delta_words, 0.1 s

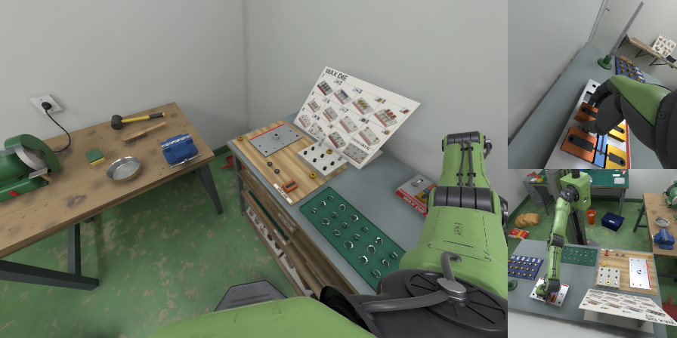R 699 524 300, 13 99 6, 47 -1 -88, 29, tips 15 25 124, 23 69 125, 6 69 125, -10 43 56. Base. Camera 573, 0 77 64, 100 0 0

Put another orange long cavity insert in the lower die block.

R left 1 down 4 tipaway 0 close 15t502519494i499491498m500491497r500500500 B500500500
